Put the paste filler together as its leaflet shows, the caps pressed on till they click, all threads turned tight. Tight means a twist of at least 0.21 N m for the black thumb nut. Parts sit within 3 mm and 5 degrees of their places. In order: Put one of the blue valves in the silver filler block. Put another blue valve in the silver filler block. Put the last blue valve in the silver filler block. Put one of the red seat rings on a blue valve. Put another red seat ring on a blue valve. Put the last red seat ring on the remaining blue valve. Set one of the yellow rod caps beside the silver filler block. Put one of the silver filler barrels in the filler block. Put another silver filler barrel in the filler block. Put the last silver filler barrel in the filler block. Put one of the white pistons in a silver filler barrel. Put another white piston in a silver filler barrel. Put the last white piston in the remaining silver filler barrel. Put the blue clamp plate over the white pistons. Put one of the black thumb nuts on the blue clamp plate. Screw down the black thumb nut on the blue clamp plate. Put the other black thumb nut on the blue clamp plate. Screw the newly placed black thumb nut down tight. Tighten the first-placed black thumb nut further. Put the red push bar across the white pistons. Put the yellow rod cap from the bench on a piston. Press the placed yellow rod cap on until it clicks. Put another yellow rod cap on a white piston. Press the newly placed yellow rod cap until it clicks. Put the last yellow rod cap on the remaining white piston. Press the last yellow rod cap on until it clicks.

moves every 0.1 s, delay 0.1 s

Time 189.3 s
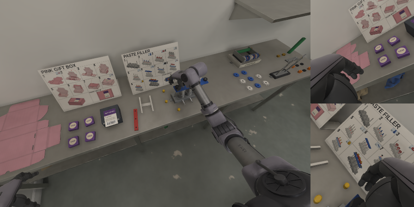C558 R534658385500600500435500576052t523514625i524581625m505582625r489540566l473538559e578635295 L385641243500600500555500417096t515512623i526395624m505394625r484394622l460398603e418637156 E466558

Rt493497500
Rt494498499
R498500503t498499499
R494500504t499500500
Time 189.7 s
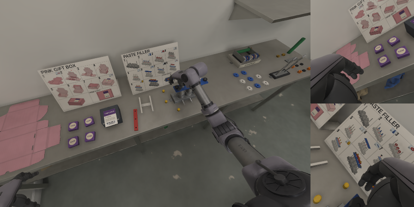C558 R534658385500600500435500576055t514511624i524581625m505582625r489540566l473538559e577635295 L385641243500600500555500417096t515512623i526395624m505394625r484394622l460398603e418637156 E466558

R487500502
R483500499
R481500504t502506500
R483500512t503509500
